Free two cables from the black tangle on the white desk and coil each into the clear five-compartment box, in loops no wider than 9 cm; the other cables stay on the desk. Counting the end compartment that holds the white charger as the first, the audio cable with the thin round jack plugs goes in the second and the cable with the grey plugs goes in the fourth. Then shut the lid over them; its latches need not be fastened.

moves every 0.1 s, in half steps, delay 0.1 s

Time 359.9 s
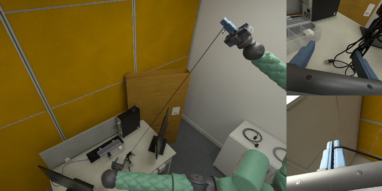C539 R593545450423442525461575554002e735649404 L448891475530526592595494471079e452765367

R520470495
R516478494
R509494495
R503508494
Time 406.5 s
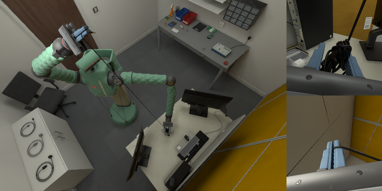C563 R443576357582447479536577448002e297677401 L529913333484502401404523516039e537798445

hold
hold
hold
L501504504502500499490
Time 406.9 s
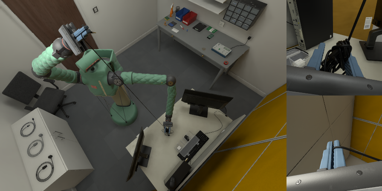C563 R443576357582447479536577448002e297677401 L529913333484502401404523516039e537798445

hold
hold
hold
hold
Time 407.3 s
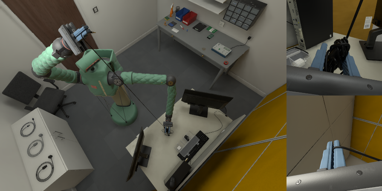C563 R443576357582447479536577448002e297677401 L530913334484502401404523516031e537798445

hold
R487486506
R476484509
R466482509
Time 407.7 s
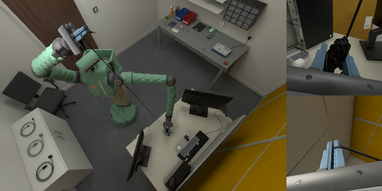C563 R442575357582447479536577448002e296677402 L530913334484502401404523516030e537798445

R462480510
R462478510
R465478510
R463478508
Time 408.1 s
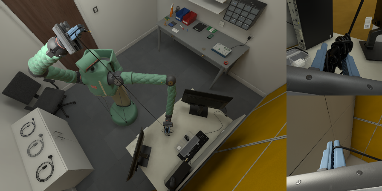C563 R436574358582447479537577448002e291676402 L529912334484502401404523516030e537798445

R463478508
R468478508
hold
hold
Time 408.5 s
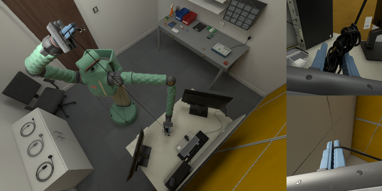C563 R431572359582447479537577447002e287675403 L530913334484502401404523516030e537798445

hold
R501492504500500500500 L498494501500500500500
hold
L497494502
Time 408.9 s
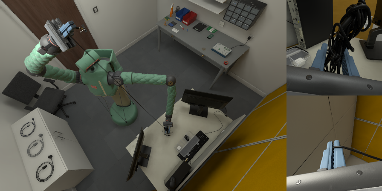C563 R432571358582447479536577447002e288675404 L530913334484503401404522516029e537798445

R492498506
hold
hold
R495504504 L498496501
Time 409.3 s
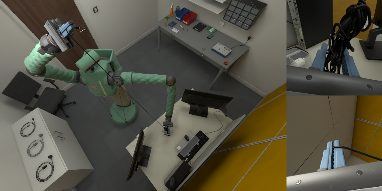C563 R431571359582447479537577447002e288675404 L529913334484503401404523516029e537798445

R498512504503500500500 L500494500498500501500
R497512502
hold
R494506505 L497494502
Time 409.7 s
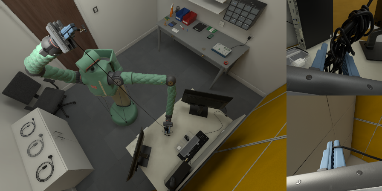C563 R431573358582447478536577448002e286675404 L530913334484502401404522516029e537798445

hold
hold
hold
hold
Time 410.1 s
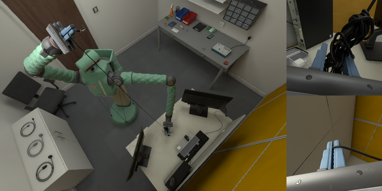C563 R431574358582447478536577448002e285675403 L530913334484502401404522516029e537798445

R498498507
R496498508
hold
hold
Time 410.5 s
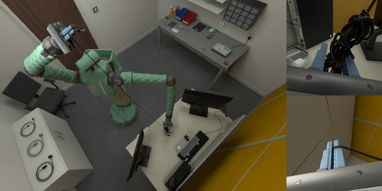C563 R431574359582447478536577448002e285675403 L530913334484502401404522516029e537798445

hold
hold
hold
hold
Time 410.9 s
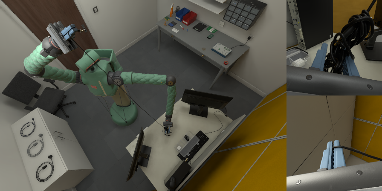C563 R431574359582447478536577448002e285675403 L530913334484502401404522516029e537798445

hold
hold
hold
hold
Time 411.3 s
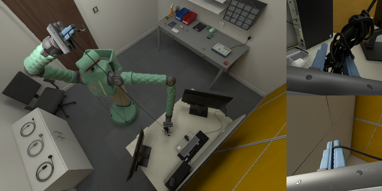C563 R431574359582447478536577448002e285675403 L530913334484502401404522516029e537798445

hold
hold
hold
hold
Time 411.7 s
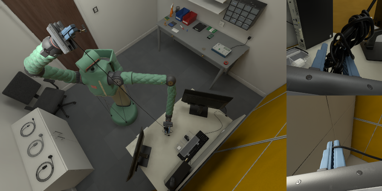C563 R431574359582447478536577448002e285675403 L530913334484502401404522516029e537798445

hold
hold
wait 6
L498496501500500500490
L498496501500500500490
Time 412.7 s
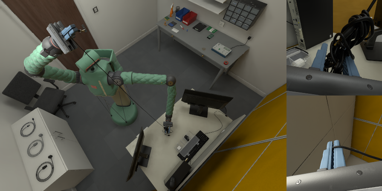C563 R431574359582447478536577448002e285675403 L530913334484502401404522516029e537798445

L497496502500500500490
L497496502500500500490
L497496502500500500492
L498496501500500500493
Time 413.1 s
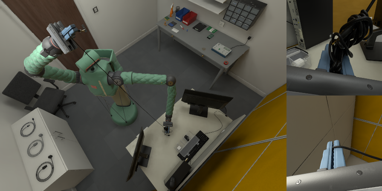C563 R431574359582447478536577448002e285675403 L529913334484502401404522516015e537798445

L498496501500500500493
L498496501500500500493
L498496504500498500494
hold
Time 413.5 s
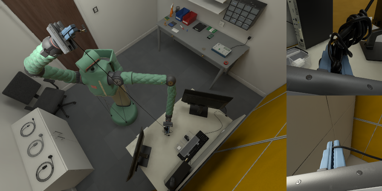C563 R431574359582447478536577448002e285675403 L530913333484502401404522516012e537798445

L498496501499500498500
R487494506 L498494501
R475492507
R466490509
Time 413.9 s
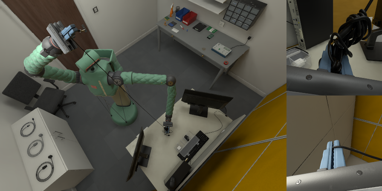C563 R430574359582447478536577448002e283675403 L530913333485502401404522515012e537798445

R461490508
R463490508
R465488507
R466488509
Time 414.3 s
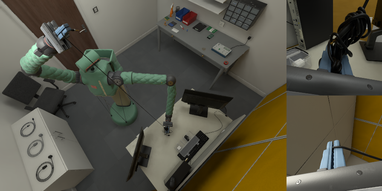C563 R423573359582447478536578449002e278674404 L529912333485502401404522515012e537798445

R466488509
R465486510498500501500
R462484510
R461482508
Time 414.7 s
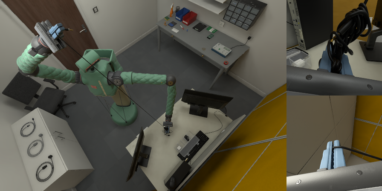C563 R418573360582448478536578449002e272674406 L529912333485502401404522515012e537797445

R459482507
R459482507
R461482508
R461480508
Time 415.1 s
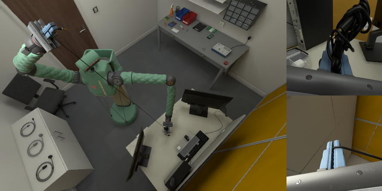C563 R411572360582448478536578449002e267674407 L529912333485502401404522515012e537797445

R459478509
R466480509
hold
hold
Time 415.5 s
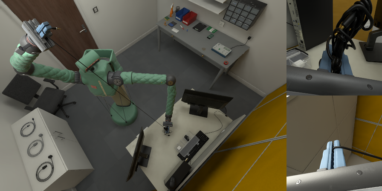C563 R406571361582448478536578449002e263674408 L529911333485502401404522515011e537797446

hold
hold
hold
hold
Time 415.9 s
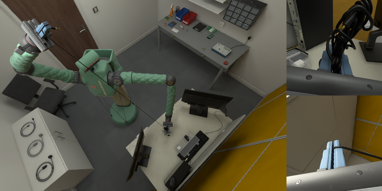C563 R407571361583448478536578449002e264674408 L529911333485502401404522515011e537797445

hold
R495486507
R507488505
R515492503
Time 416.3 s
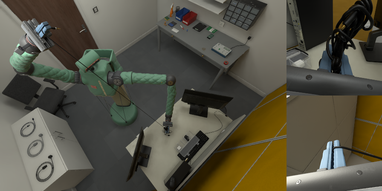C563 R407571361583448478536578449002e264674408 L529911333485502401404522515011e537797445

R521496501
R527498502
R528500501
R531502501
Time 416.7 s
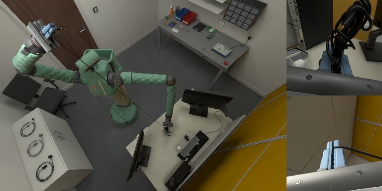C563 R413572360582448478536578449002e269674406 L529912333485502401404522515011e537798445

R537506502 L500500503500500500540
R542508502 L500500503500500500540
R547510501 L498498504500500500540
R548514500 L497496502500500500540
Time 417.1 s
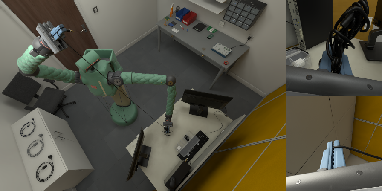C563 R421574359582447478536578448002e276675404 L530913333485502401404522515016e537798445

R547516499 L497494502500500500531
R546514497 L495492504
R547514499 L494492505500498500500
R547512501 L494492505
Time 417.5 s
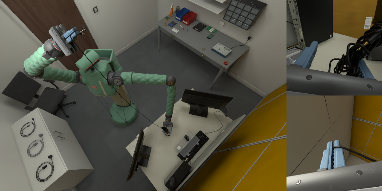C563 R433578358582448478536578448002e285676401 L529913334485502401404522516068e537798445

R545512503 L492490506
R547512501 L493490508
R544512498 L493490508500498500500
R543512499 L492490506
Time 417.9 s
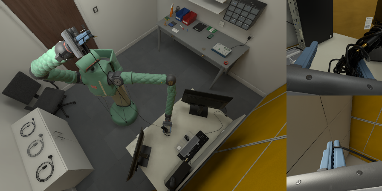C563 R445581357582448479536578448002e297679399 L528912335486502401404522514068e537796446

R538512500 L492490506500498500500
R536510500 L492490506
R532508502 L491490507498498501500
R530508502 L492492506
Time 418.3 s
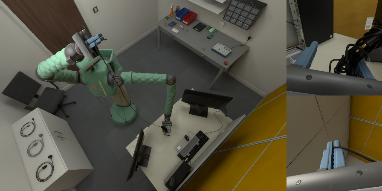C563 R454584356582448479536578448002e304680397 L527911336487503401403522513068e537795446

R527508502 L495492507
R522506503
R515502503 L495494504
R507500502
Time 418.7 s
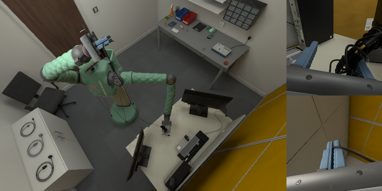C563 R461586355582447478536578448002e311682397 L527910336488502401403521512068e537794447

R498498504
hold
hold
hold
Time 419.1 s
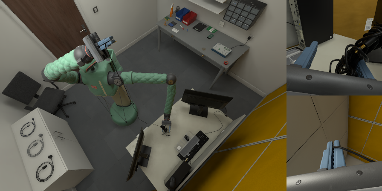C563 R462587355582447478536578448002e312683397 L526910337488502401403521512068e537794447

hold
hold
hold
hold
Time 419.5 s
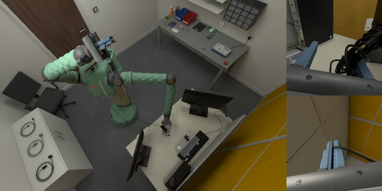C563 R462587355582448478536578448002e312683397 L526910337488502401403521512068e537794447

hold
hold
hold
hold
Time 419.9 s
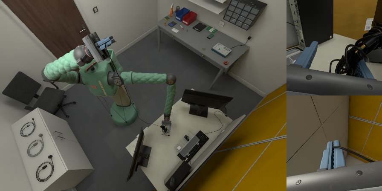C563 R462587355582447478536578448002e312683397 L526910337488502401403521512068e537794447

hold
hold
hold
hold
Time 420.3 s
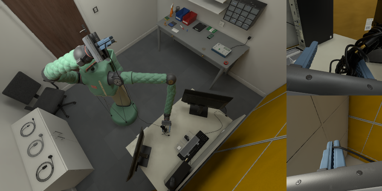C563 R462587355582447478536578448002e312683397 L526910336488502401403521512068e537794447

hold
hold
hold
hold
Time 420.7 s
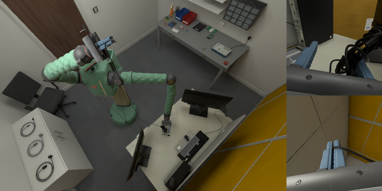C563 R462587355582447478536578448002e312683397 L526910336488502401403521512068e537794447

hold
hold
hold
hold
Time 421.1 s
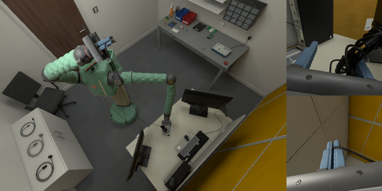C563 R462587355582447478536578448002e312683397 L526910336488502401403521512068e537794447

hold
hold
hold
L502520503513496497500
L507544502529492495500
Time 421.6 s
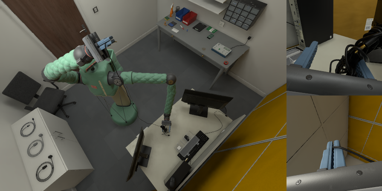C563 R462587355582447478536578448002e312683397 L526910336488503401403522512068e537794447

L508554501535492496500
L510552503535492496500
L509554505535492496500
L508552507535492496500
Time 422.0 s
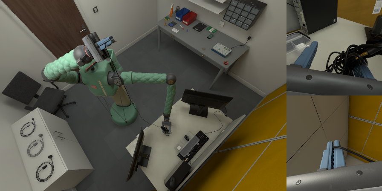C563 R462587355582447478536578448002e312683397 L528921336494524403403522512068e537794447

L507546509535492496500
L508538517532492495500
L505522529520496497500
L504508540510498500500
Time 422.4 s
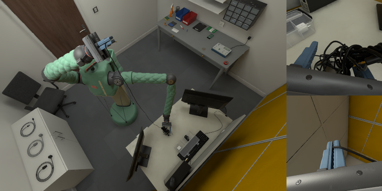C563 R462587355582447478536578448002e312683397 L531933339501549413403522512068e537793447

L503492549
L500484548498500501497
L497476541493502501500
L496466534487504500489
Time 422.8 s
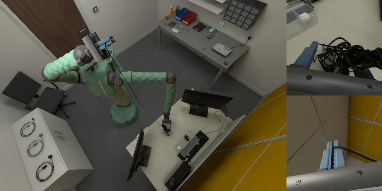C563 R462587355582447479536578448002e312683397 L531932347501551414403522512068e537789448

L492456522478506502500
L487448513470506504493
L486442508465508504500
L485442507468508505500
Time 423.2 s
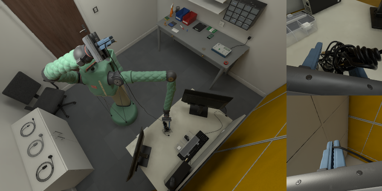C563 R462587355582447478536578448002e312683396 L530922352497534406403522512050e537785450

L490462503480504503500
hold
hold
hold
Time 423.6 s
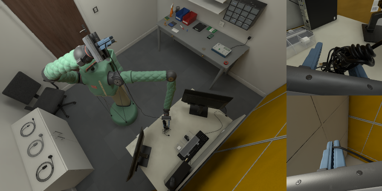C563 R462587355582447478536578448002e312683396 L528917353493523403403522512050e537785450

hold
hold
hold
hold
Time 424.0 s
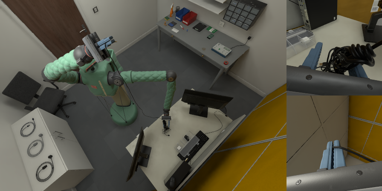C563 R462587355582447478536578448002e312683396 L528917353494523403403522512050e537785450

hold
hold
hold
hold
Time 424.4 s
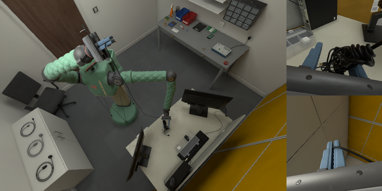C563 R462587355582447478536578448002e312683396 L528917353494523403403522512050e537785450

hold
hold
hold
hold
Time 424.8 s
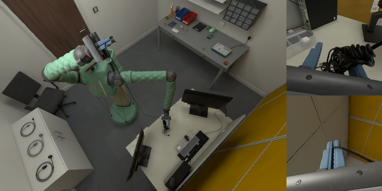C563 R462587355582447478536578448002e312683396 L528917353494523403403522512050e537785450

hold
hold
hold
hold
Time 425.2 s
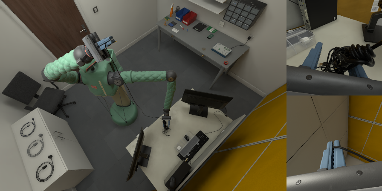C563 R462587355582447478536578448002e312683396 L528917353494523403403522512050e537785450

hold
hold
hold
hold
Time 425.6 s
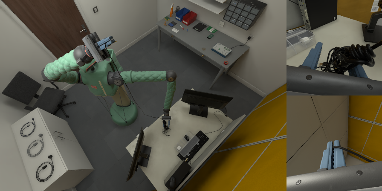C563 R462587355582447478536578448002e312683396 L528917353494523403403522512050e537785450

hold
hold
hold
hold
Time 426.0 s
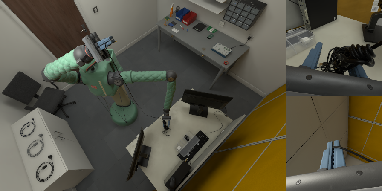C563 R462587355582447478536578448002e312683396 L528917353494523403403522512050e537785450

hold
hold
hold
hold
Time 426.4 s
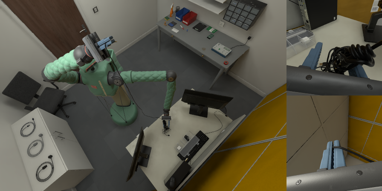C563 R462587355582447478536578448002e312683396 L528917353494523403403522512050e537785450

hold
hold
hold
hold
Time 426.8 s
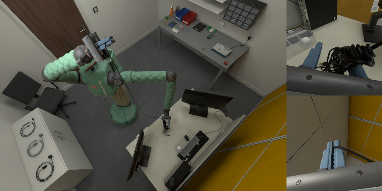C563 R462587355582447478536578448002e312683396 L528917353494523403403522512050e537785450

hold
hold
R489494506 L499514493516500500500
R484490505 L502534483530500502500
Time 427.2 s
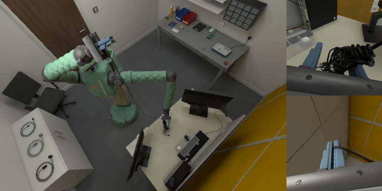C563 R462587355582447478536578448002e312683396 L528917353494523403403522512050e537785450

R477486506 L504542479537500502500
R471484508 L504544482538500503500
R466480509 L504542482538500503500
R462478510 L505542483540500502500
